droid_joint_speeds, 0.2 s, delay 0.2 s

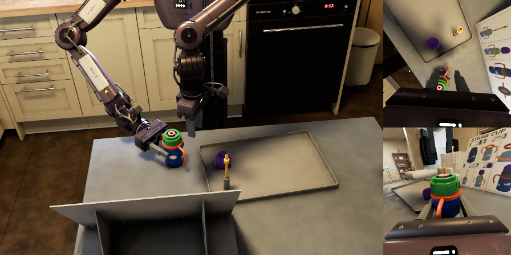R joints 44 44 -99 87 28 21 -124, 507 -15 59, 50 86 -9, 87 -50 0, 60. L joints 116 10 -130 81 -59 30 -124, 551 70 188, 0 0 -100, 97 -25 0, 36. Torso joints 779. Base. Camera 1483 274 974, -75 -17 -63, -18 98 -5

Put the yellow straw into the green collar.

[0.00, 0.00, 0.00, 0.00, 0.00, 0.00, 0.00, 0.54, -0.20, 0.25, 0.10, -0.32, -0.23, -0.15, 1.05, 0.67, 0.000, 0.000, 0.000, 0.00]
